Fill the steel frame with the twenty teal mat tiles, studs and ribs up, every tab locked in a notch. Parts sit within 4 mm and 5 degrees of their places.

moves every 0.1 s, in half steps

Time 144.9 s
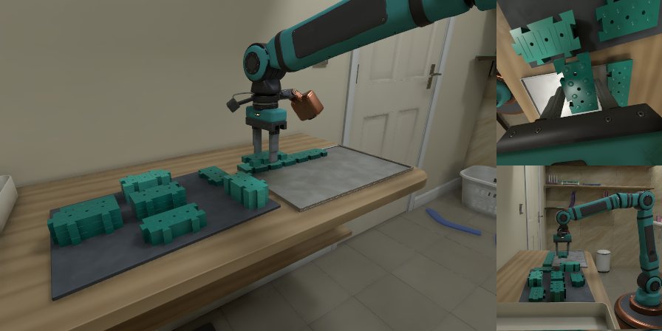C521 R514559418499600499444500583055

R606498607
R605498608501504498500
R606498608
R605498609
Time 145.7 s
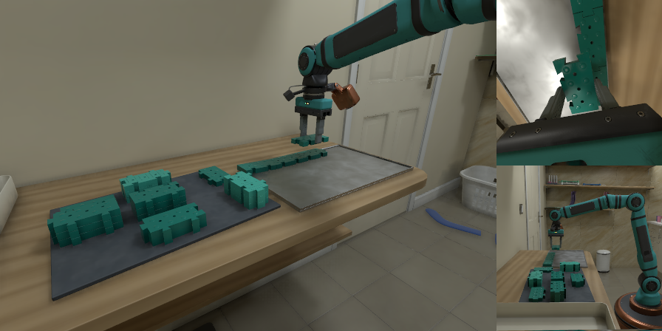C521 R552559457499600499446500584055

R604508608
R600520604501502498500
R594530595
R574538575501502498500
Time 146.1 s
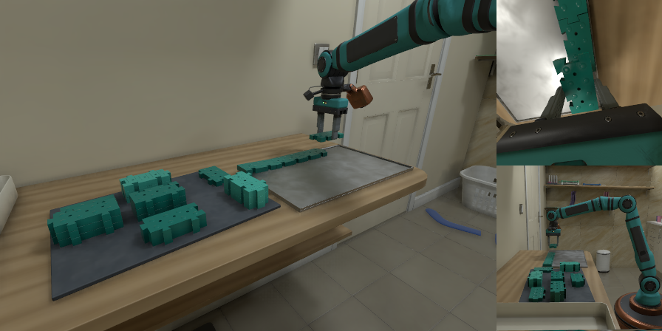C521 R571562477499600499447500585055

R553540552
R527534529
R510524511
R502512501
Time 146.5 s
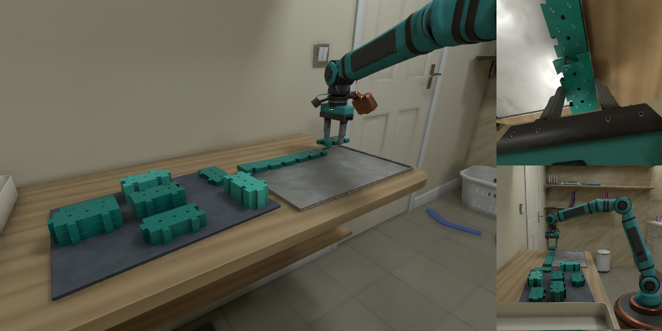C521 R577569484499600500448500585055

hold
hold
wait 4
R498498496
hold
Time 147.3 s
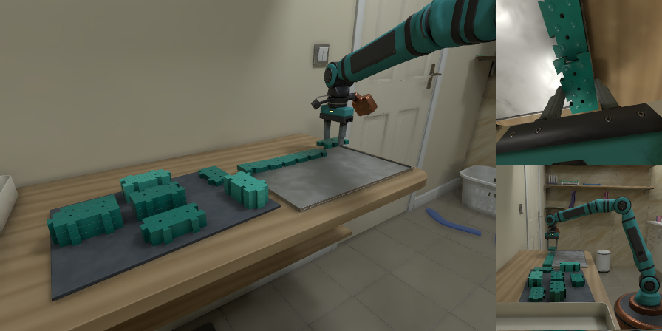C521 R577570484500600500448500585055

hold
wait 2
R499500497
R501506498
R503508499
